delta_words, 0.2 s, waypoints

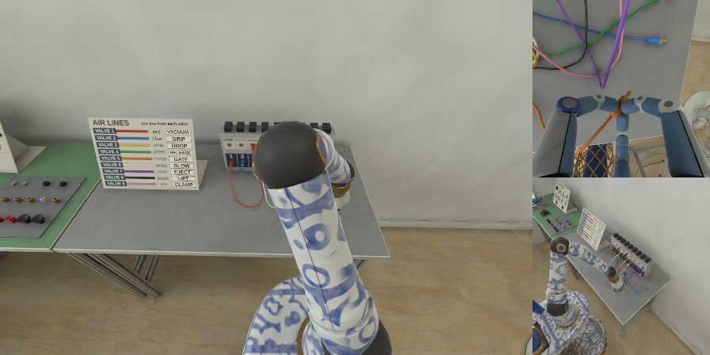R 242 656 450, 19 95 23, 88 -6 -47, 9, tips 0 -14 134, 8 4 132, -11 9 135. Base. Head 0 48. Camera 1595, 0 74 67, 100 0 0

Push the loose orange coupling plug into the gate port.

R right 11 down 21 near 30 tipnear 5 cw 8 tipleft 2 close 9t500503498i500501500m503496497 B500500500
